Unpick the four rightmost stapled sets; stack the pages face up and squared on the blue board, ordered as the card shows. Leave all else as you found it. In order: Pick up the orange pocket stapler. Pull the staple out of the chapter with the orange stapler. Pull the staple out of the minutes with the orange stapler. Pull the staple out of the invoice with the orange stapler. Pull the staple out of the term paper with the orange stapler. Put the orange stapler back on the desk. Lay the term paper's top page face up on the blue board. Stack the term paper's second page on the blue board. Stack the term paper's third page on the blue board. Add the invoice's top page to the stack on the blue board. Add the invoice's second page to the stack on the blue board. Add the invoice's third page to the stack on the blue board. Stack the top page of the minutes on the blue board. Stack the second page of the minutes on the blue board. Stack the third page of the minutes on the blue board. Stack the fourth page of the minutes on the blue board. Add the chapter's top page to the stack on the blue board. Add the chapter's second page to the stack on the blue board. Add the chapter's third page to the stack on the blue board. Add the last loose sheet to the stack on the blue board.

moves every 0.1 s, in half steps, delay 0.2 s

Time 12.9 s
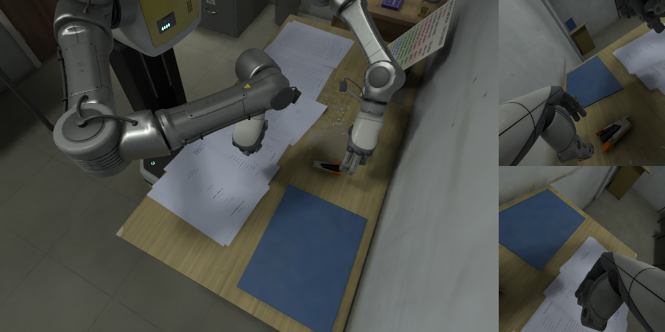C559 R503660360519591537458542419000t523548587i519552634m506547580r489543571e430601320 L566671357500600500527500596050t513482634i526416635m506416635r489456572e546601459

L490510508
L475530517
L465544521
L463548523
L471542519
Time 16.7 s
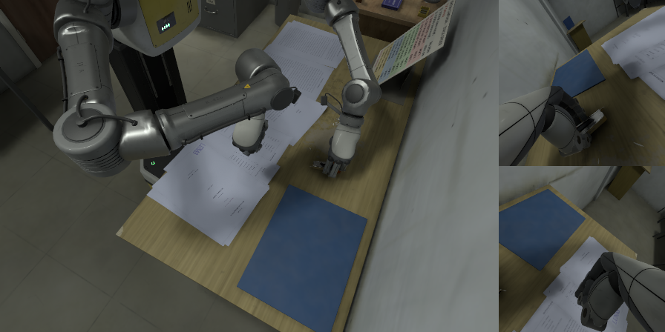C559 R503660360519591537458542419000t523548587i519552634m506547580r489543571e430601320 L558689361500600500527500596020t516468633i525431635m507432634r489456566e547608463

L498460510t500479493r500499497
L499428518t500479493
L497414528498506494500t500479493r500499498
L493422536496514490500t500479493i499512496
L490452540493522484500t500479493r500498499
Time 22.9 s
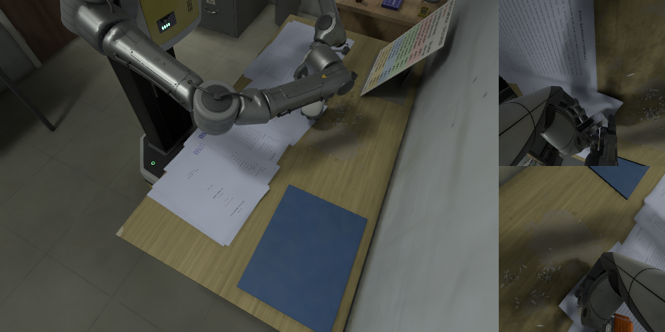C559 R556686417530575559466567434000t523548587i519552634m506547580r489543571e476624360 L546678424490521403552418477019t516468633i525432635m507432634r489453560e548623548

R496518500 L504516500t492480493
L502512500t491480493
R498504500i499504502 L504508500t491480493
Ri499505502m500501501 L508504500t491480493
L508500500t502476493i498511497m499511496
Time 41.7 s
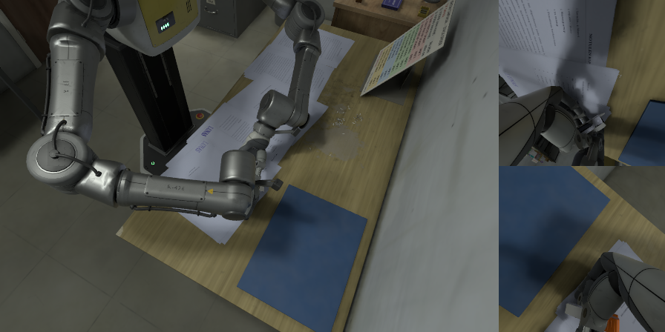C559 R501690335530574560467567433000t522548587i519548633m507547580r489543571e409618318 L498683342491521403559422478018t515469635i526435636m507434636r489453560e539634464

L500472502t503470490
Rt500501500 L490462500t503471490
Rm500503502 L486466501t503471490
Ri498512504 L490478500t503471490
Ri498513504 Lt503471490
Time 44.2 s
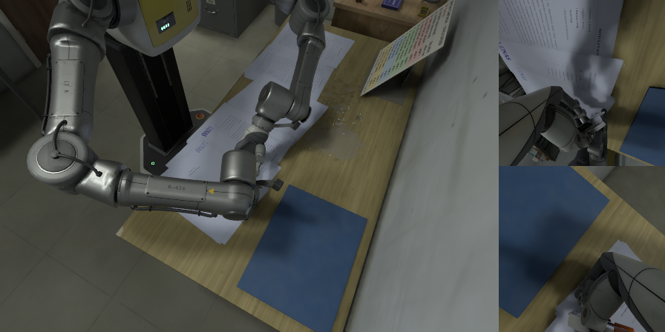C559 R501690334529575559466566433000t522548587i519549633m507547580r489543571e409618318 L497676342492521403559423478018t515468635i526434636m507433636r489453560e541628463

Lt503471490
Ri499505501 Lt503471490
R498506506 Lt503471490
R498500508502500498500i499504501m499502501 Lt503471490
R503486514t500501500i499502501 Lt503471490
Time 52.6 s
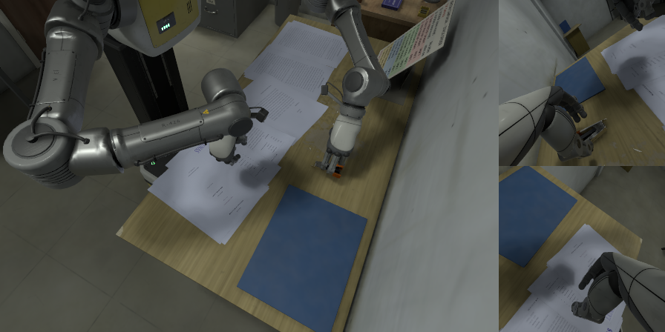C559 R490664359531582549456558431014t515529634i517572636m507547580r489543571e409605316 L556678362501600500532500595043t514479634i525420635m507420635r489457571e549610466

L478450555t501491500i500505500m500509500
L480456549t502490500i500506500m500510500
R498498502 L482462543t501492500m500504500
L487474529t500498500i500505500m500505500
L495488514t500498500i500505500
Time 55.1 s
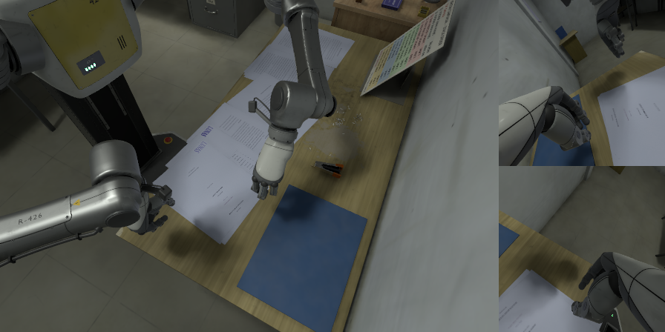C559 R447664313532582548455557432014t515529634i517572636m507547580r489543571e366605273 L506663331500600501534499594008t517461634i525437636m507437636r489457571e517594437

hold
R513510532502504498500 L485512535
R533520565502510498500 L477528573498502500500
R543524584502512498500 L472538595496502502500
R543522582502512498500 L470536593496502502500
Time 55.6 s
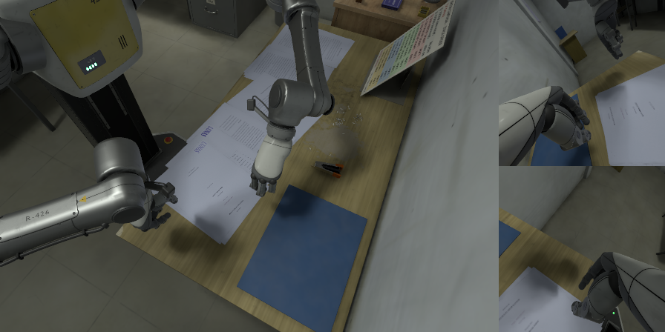C559 R449666317533581548454559433014t515529634i517572636m507547580r489543571e367606273 L505665335500600500534500594008t517461634i525437636m507437636r489457571e518593439

R541524578502512496500 L467536587498502502500
R539526577502512496500 L467536587498504502500
R539526577504510498500 L467536587
R539524579504510498500 L467536587498502502500
R539524577502512496500 L467536587498502502500
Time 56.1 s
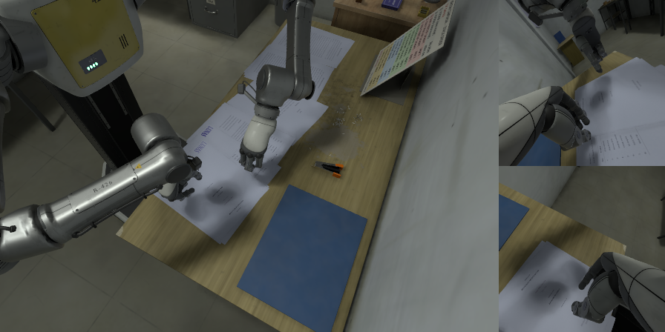C559 R461673338540580545448560440014t515529634i517572636m507547580r489543571e386616279 L497675358499600497536503593008t517461634i525437636m507437636r489457571e521595459

R539524577502512496500 L469538583498502502500
R539524577504512496500 L478544561
R537526575504512496500 L485546537500502502500
R530534559502508498500 L493530516
R520536539502506498500
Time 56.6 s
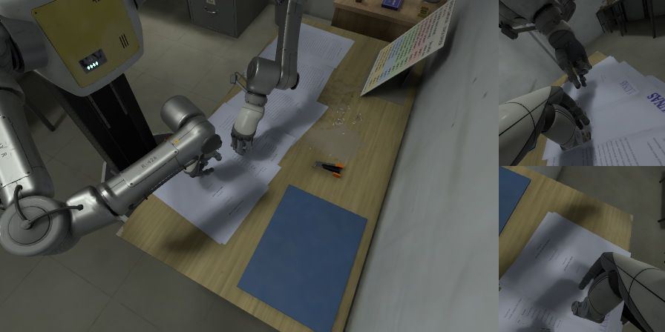C559 R472679358546577543443563447014t515529634i517572636m507547580r489543571e404626289 L491686377498600495537506593008t517461634i525437636m507437636r489457571e521597476

R502524508 L496502500t500501500
R487510480
R476500461
R472498453i499502500 Lt500502501
R472498449
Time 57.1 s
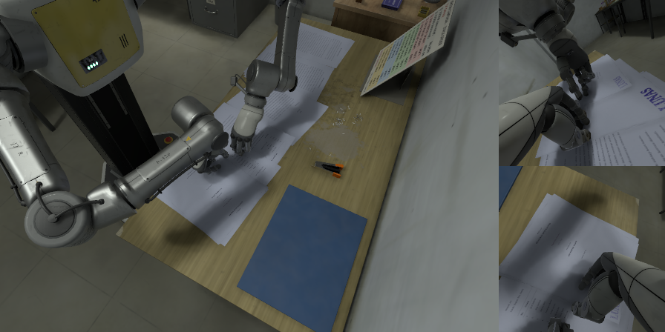C559 R474686362549576542442564450013t515529634i517570635m507547580r489543571e409631295 L490688379498600495538506592008t517461634i525437636m507437636r489457571e520600477

R472500447 Lm500499500
R472500449i499502500 Lt500502501
R474498453 Lt500503501
R483498471i499503500
R494496488
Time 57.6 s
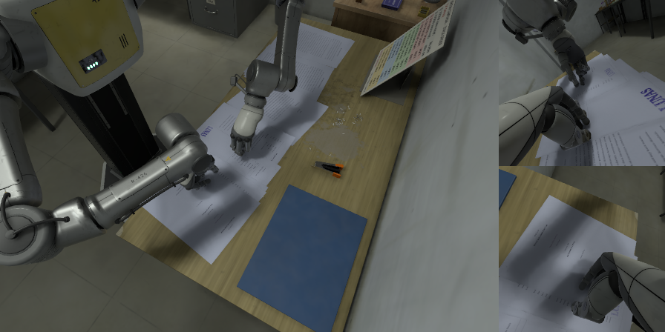C559 R467685349549576542442565450013t515529634i516571635m507547580r489543571e397628286 L490688379498600495538506592008t517461634i525437636m507437636r489457571e520600477

R500484500 Li501500500
R496472494i500502501
R479476463i500500501 Lt499503500
R461486427i500499500
R450494408
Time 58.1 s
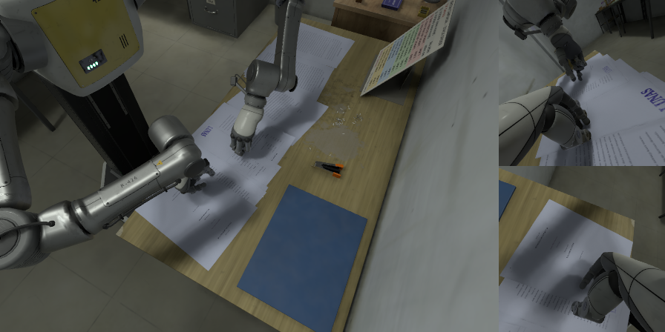C559 R465682345549576542442565450015t515529634i516574636m507547580r489543571e393626284 L490688379498600495538506592008t517461635i526437635m507436636r489457571e520600477

R448494404 Lm500501500
R450494406 Lt499503501i499499500
R455494412
R470498445
R489498480
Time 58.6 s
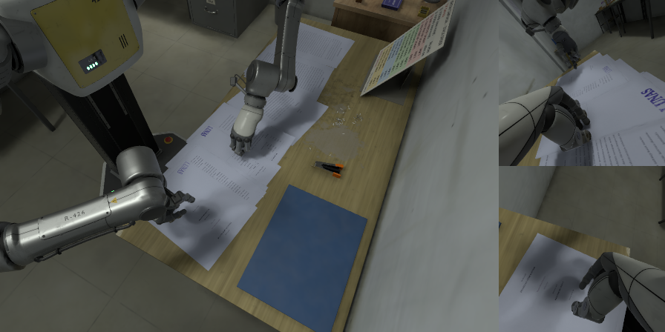C559 R453680321549576542442565450014t515529634i516573635m507547580r489543571e371618275 L490688378498600495538506592009t516462634i526437635m507437636r489457571e520600477

hold
hold
R500524512
R501546518
R494538502
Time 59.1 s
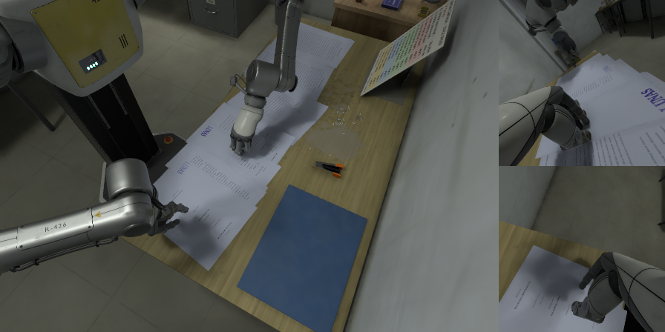C559 R451680316549576542442565450014t515529634i516573635m507547580r489543571e364616274 L490688378498600495538506592009t516462634i525437635m507437636r489457571e520600477

R487512474
R478502453i500503501
R474500441
R473500435i499505501
R473500435i499506501
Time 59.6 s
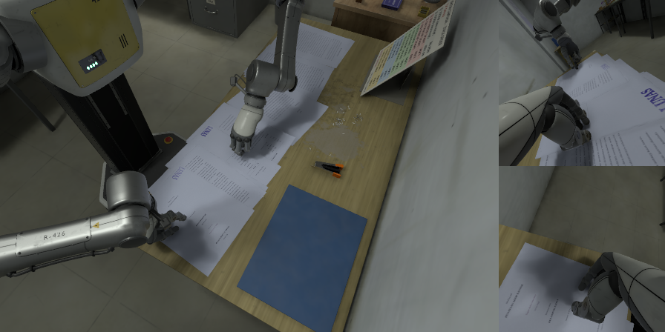C559 R448687311549576542442565450012t515529634i517568635m507547580r489543571e361618275 L490688378498600495538506592009t516462634i525437635m507437636r489457571e520600477

R471500435i499507501
R474500439
R482500461i499508502
R491498484i499509502
R496484494506498494500
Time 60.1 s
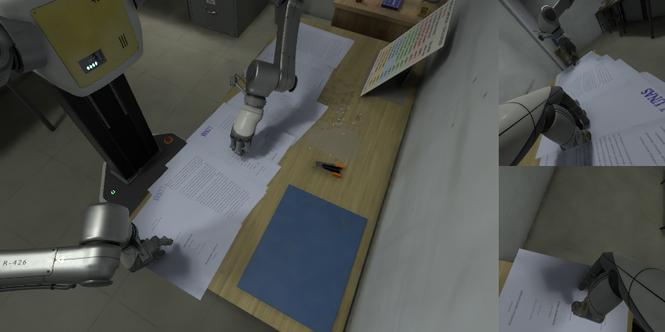C559 R442687295549576543442565450012t515529634i517569634m507547580r489543571e350613274 L490688378498600495538506592009t516462634i525437635m507437636r489457571e520600477

R492472490513496485500i498509501
R485476473521492479500
R478488455525488479500i500497499 Li501500500
R476494443527484477500i501495499
R476496439529484475500 L500502502t500502500
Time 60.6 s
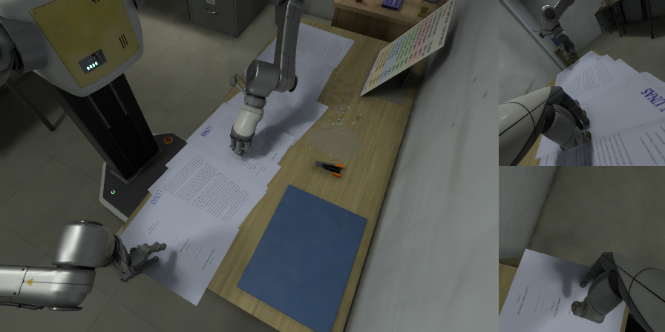C559 R439682291554566552451575456017t515529634i515578636m507547580r489543571e342610274 L490688378498600495538506592009t516462634i525437635m507437636r489457571e520600477

R476496441529484475500i500497500
R476498445529486477500 Li499500500
R480506453529486477500i500499500
R485518463529484477500
R489534476527484477500 Lm500499500
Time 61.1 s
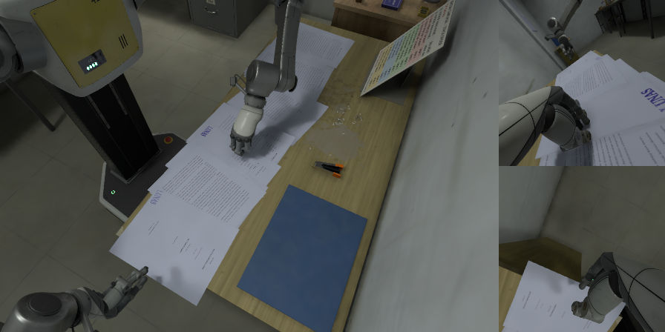C559 R433681276555538574474592472014t515529634i516572636m507547580r489543571e333615277 L490688378498600495538506592009t516462634i526437635m507437636r489457571e520600477

R496546488527486477500
R498552496529486477500
R500548498527486479500
R500530500516490487500 Lt500502501
Li501501500
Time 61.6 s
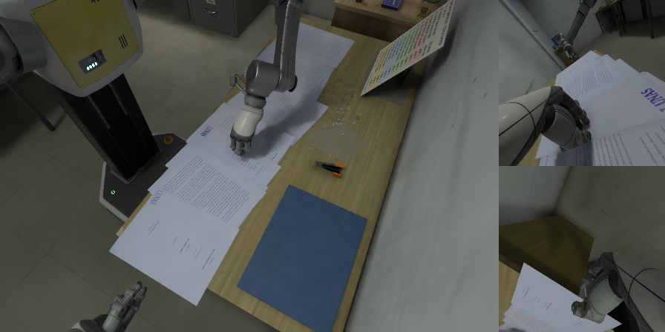C559 R431690271548506587496600496014t515529634i516572635m507547580r489543571e340633281 L490688378498600495538506592009t516462634i525437635m507437635r489457571e520600477

hold
R498498504500500500500
hold
R500498502 Lt500502501
Li499499500
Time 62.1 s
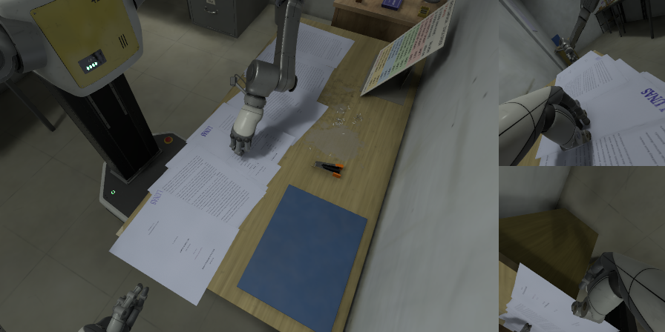C559 R431693271546500589500600500014t515529634i516572635m507547580r489543571e346638282 L490688378498600495538506592009t516462634i526438635m507437635r489457571e520600477

hold
hold
R500496502
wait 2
Lt500502500
hold
R502498512
R509498530
R516498543t500502500i500497500
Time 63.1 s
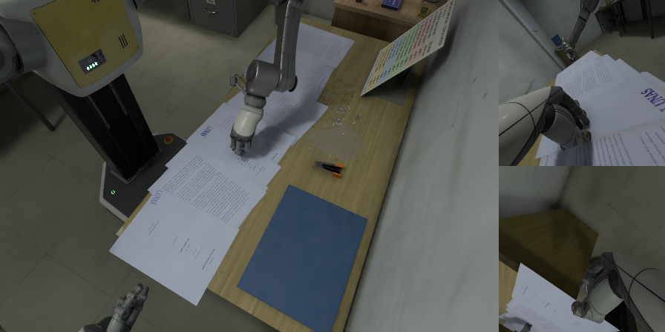C559 R431692271546500589500600500014t515529634i516572635m507547580r489543571e346638282 L490688378498600495538505592009t516462634i525437635m507437635r489457571e520600477

R520496547t500504499i500496499 Li501500500
R518496541t500501500i500499500
R513498530t500502500i500497500
R509498518t500502501
Rt500503500i500496500
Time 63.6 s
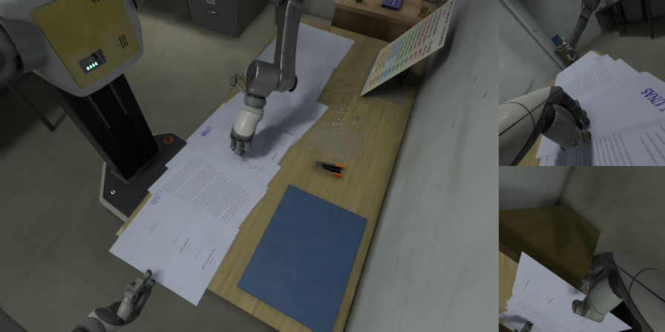C559 R435692280546500589500600500010t516532634i517569635m507547580r489543571e343639283 L490688378498600495538505592009t516462634i526437635m507437635r489457571e520600477

R500498504t500504500i500496500
Rt501504500i501496500
Rt501504500i501495500 Li499500501
Rt500504500i500496500
Rt501504500i500496500 Li499500500
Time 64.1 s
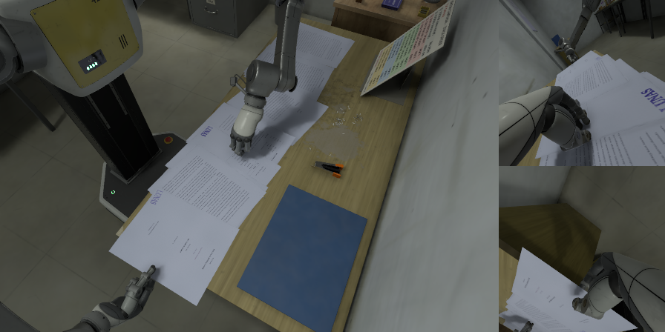C559 R436692282546500589500600500003t516536634i517564635m507547580r489543571e342639283 L490688378498600495538505592009t516462634i526437635m507437635r489457571e520600477

Rt500504500i500495500
R500482504494502502500t501504500i501495500
R500452504484502507500t501504500i501495499 Li501500500
R500430506480502509500t501504500i501494499
R502422508484502509500t501506500
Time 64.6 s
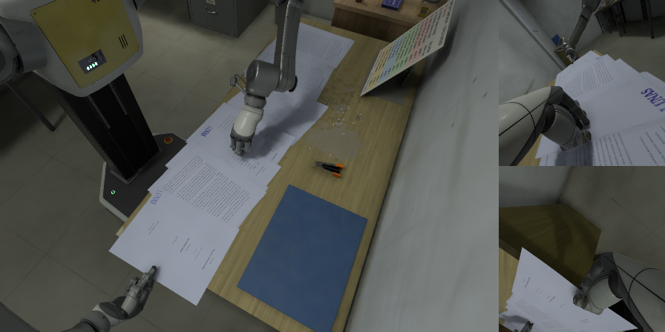C559 R436691283546501589499600499000t517542634i518558636m507547580r489543571e341638283 L490688378498600495538505592009t516462634i525437636m507437635r489457571e520600477

R504422510490502506500 L500492502i500499500
R504420512492502506500t501506498 L500474502
R505414514490502506500t501512496i502487496m500500498r500501498 L506460498
R503408514490502506500t502517493i503482493m500500496r500500497 L516462493t500499500
R505408514490504506500t502519493i503481493r500500497 L524468489
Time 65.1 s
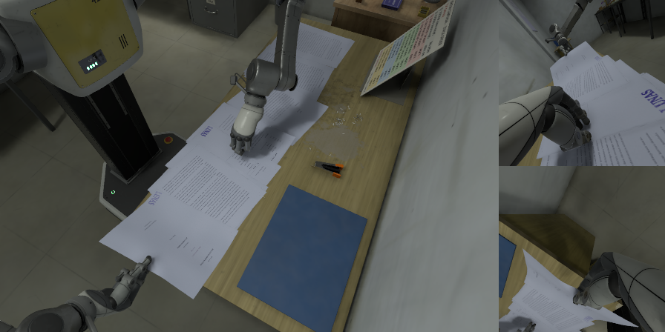C559 R437673284548516587492599486000t517543636i518559637m507547580r489543571e335624279 L490686379498600495538505592010t516463635i526437636m507437635r489457571e520599478

R507406514488504506500t502519493m500500497r500500497 L528472487i500501500
R511402514488506506500t502519493m500500497r500500497 L528472487
R517396515488510506500t502520493m500500497r500500497 L528474489
R529402517490516506500t502520493m500500497r500501497 L530474489
R545412516492526504500t502520493m500500497r500501497 L530476487500498500500
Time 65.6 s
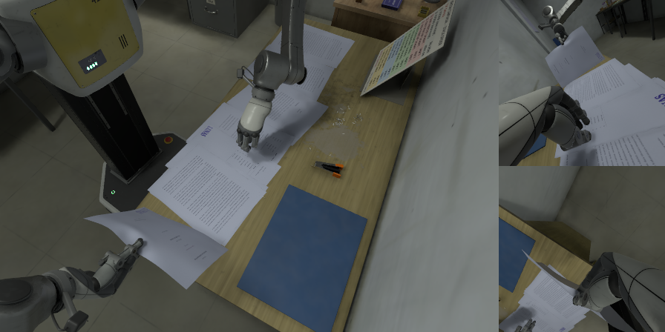C559 R439649287550528582485596477000t517541636i518557636m507547575r489543566e333607276 L496678375497600495538505592009t516462635i526437636m507437635r489457571e520597478

R555432512496534504500t502520493m500500497r500501497 L531478485500496498500
R558452510498536502500t502520493m500500497r500501498 L532482487500496498500
R560464510498538502500t502520493m500501497r500501498 L533484485500494500500
R562470512498538500500t502520493r500502499 L533486485498492500500
R562472512500538500500t502520493 L533488485498492500500
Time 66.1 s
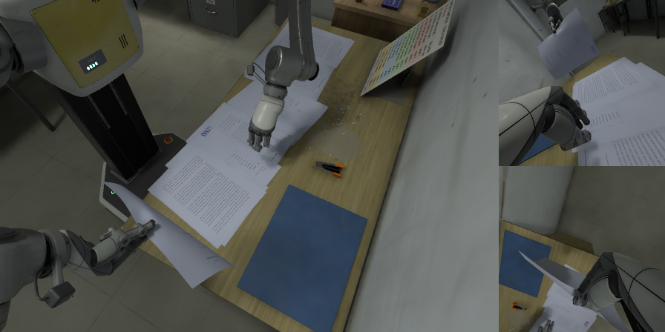C559 R451630289567535566475594476000t517541636i518557636m507547570r489545561e339598274 L504672372498600495536505593009t516462635i526437636m507437635r489457571e520595477

R562474512500538500500t502520493 L535490485500490500500
R564476511498540500500t502520493e558484496 L535494485500488498500
R566480511498540498500t502520493e560482496 L535498485500488498500
R571488513500540496500t502520493e566490497 L535500485500488498500
R573494515500538494500t502520493e572502499 L535498483500488500500
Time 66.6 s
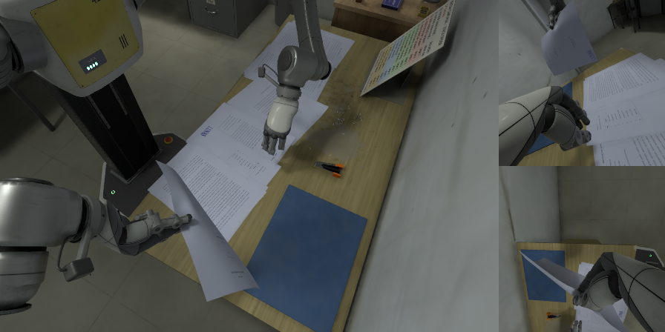C559 R469623291585536539467593485000t517541636i518556636m507548568r489547560e351595272 L514670367498600495528505596009t516462635i526437636m507437635r489457571e521595474

R577502517498538492500t502520493e578504503 L535500483498486500500
R577510517498538490500t502520493 L535500485498486498500
R581518519498538488500t502520493 L535500485500486498500
R581524521497536486500t502520493 L535498485500486498500
R581532521497536484500t502520493 L533500485500486500500
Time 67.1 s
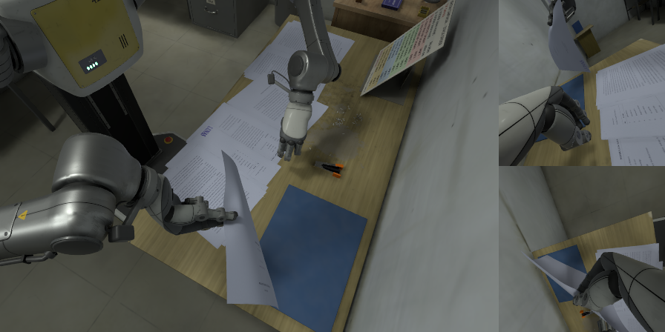C559 R489623293595531507470595496000t517541636i518556636m507548568r489547560e369594273 L523670362499600495517506598009t516462635i526437636m507437635r489457571e521596470

R583538523497536484500t502520493 L535500485500488500500
R585540523497536482500t502520493 L535500483500488498500
R585544523497534482500t502520493 L535500483498486498500
R585546523497534482500t502520493 L533500483498486498500
R585548523495534482500t502520493 L533500483500486498500
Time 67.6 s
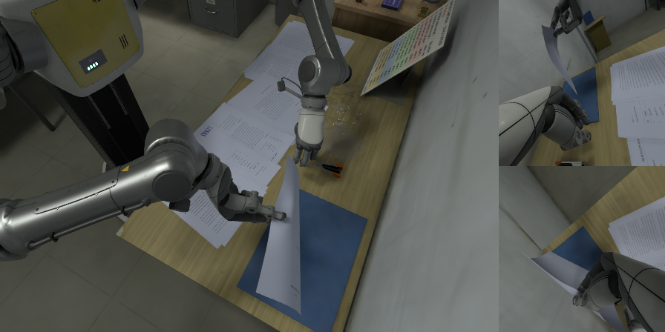C559 R512631296596517476483599502000t517541636i518556636m507548568r489547560e392599278 L533671357499600495505505600009t516462635i526437636m507437635r489457571e521596465

R561560522498528490500t502521493 L535500483500488498500
R517584517504514506500t502521493 L535500483500488500500
R482600513513504522500t502521493 L531500483500486500500
R468604509517502531500t502521493 L531498483500486498500
R472594511517500533500t502521493 L533498483500486498500
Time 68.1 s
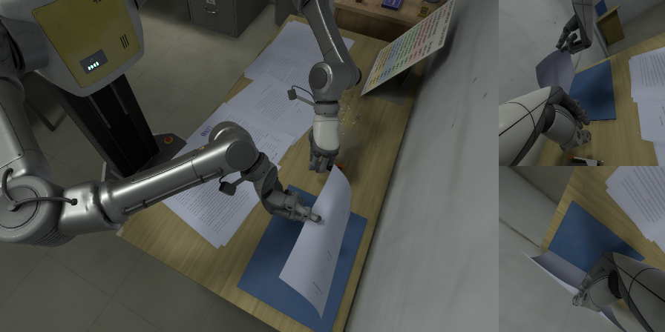C559 R529645301588508454493600503000t517541636i518556636m507548568r489547560e412610290 L543671353500600495494505600009t516462635i526437636m507437635r489457571e521597459

R476590511517500535500t502521493 L535500483500486498500
R478582511519500535500t502521493 L528498487500490498500
R480578509519500535500t502521493 L512498494
R480562511515500529500t502521493
R478534511509500518500t502521493
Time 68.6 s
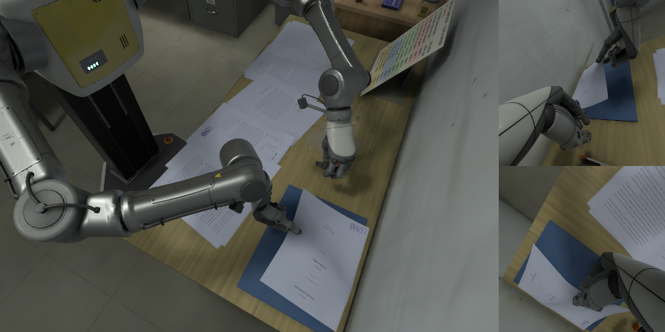C559 R523672304581540457465592519000t517541636i518556636m507548568r489547560e415619294 L552672348501600495482505598009t516462635i526437636m507437635r489457571e521597453

R474512513t502521493 L491498478
R468504513502500504500t502521493 L478498437
R472502511t502521493 L473498425
R484502505502500502500t502521493 L484496455
Rt502521493 L496496490
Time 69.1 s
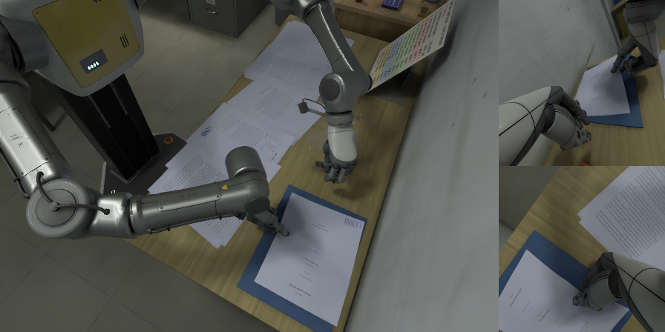C559 R517681307574555461451584525000t517541636i518556636m507548568r489547560e415622295 L551672343501600495482505598009t516462635i526437636m507437635r489457571e520598447

Rt502521493
Rt502521493
Rt502521493
Rt502521493
R496498498t502521493 L494498498
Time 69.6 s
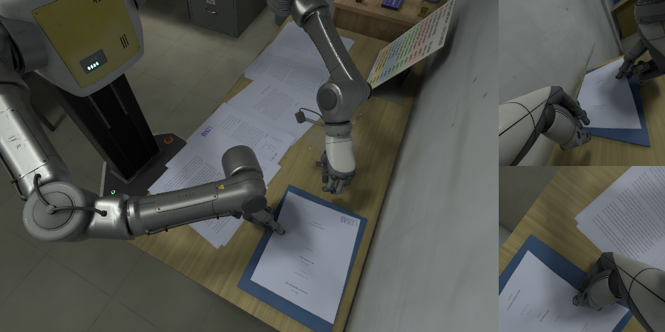C559 R515682308573556461451583526000t517541636i518556636m507548568r489547560e415622295 L549672337501600495482505598009t516462635i526437636m507437635r489457571e519598442

R496498498t502521493 L494498498
Rt502521493
Rt502521493
Rt502521493
Rt502521493
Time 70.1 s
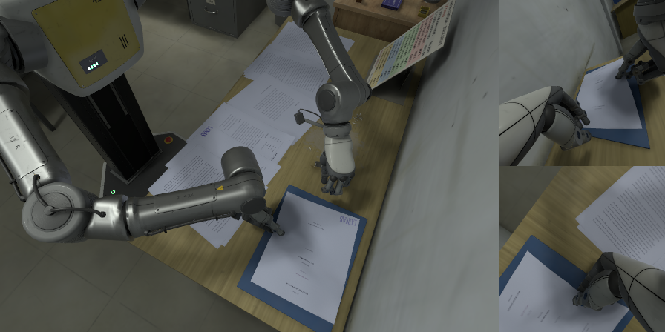C559 R515682307573556461451583526000t517541636i518556636m507548568r489547560e414622295 L549672336501600495482505598009t516462635i526437636m507437635r489457571e519598442

Rt502521493
Rt502521493
Rt502521493
R498496500t502521493
R506474498496504492500t502521493
R518444493491508484500t502521493
R524426491489508480500t502521493
R524428491489508480500t502521493
R516474493494506490500t502521493
R504534498502504506500t502521493 L498498498
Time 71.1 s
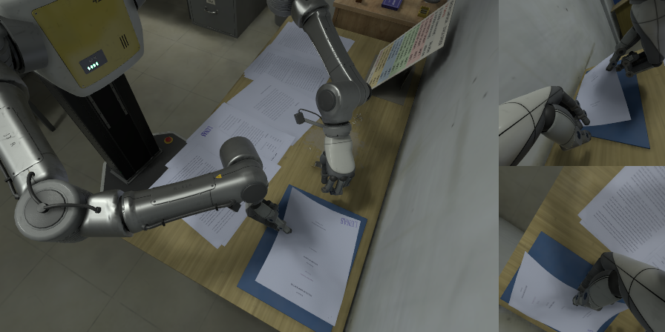C559 R519671305577545455461589523000t517541636i518556636m507548568r489547560e415618294 L549672336501600495482505598009t516462635i526437636m507437635r489457571e519598442

R488566504509502516500t502521493 L489500468
R478564511513500518500t502521493 L479502433
R472544513511500514500t502521493 L471506411
R472520511506500508500t502521493 L471516411
R482502509502500504500t502521493 L478544437
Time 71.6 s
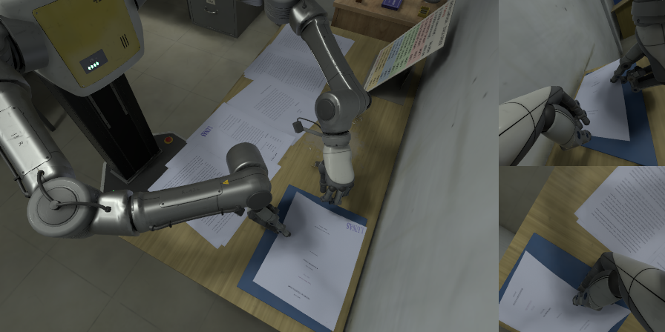C559 R518681306572553455455585528000t517541636i518556636m507548568r489547560e417621296 L547672327500600495482505598009t516462635i526437636m507437635r489457571e517600436

R492498504t502521493 L487572470
Rt502521493 L496570494
Rt502521493 L498544502
R498498502t502521493 L496518502
Rt502520493 L496506502
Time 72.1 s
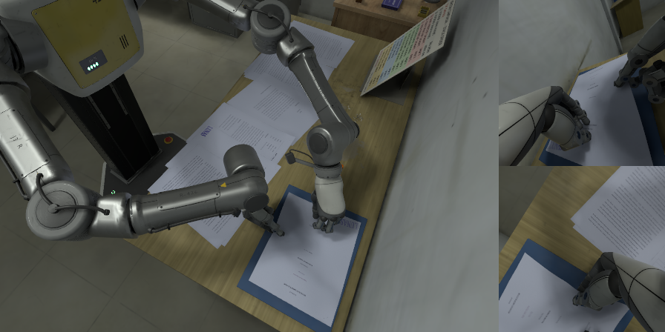C559 R515682307570556456453583530000t517541636i518556636m507548568r489547560e416622296 L543686316501600495482505598009t516462635i526437636m507437635r489457571e509612420

Rt502516494i502487495m500500502r500499501
Rt501506497i501497498m500499506r500498505
Rt500498498i499508500m500497509r500497509
Rt500498498i498513501m500499509r500498508
Rt500496499i499510499m500500506r500499506
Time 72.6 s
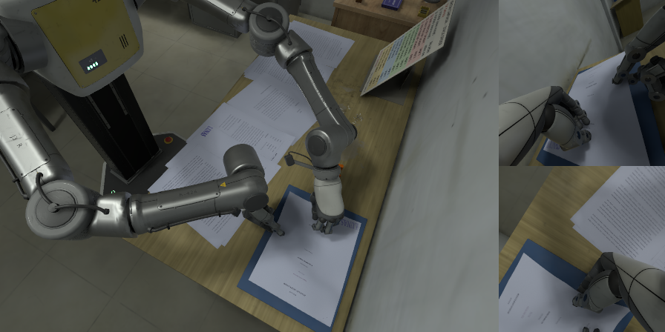C559 R515682307570556456453583530000t517539635i518555635m507547572r489545564e416622296 L543687316501600495482505598009t516462634i526437636m507437635r489457571e508614420

Rt500497500i500503499
Ri500499500r500500501 Lt500499500
Rt500498500i500502500
R502498498506500512500
R506496496515500523500
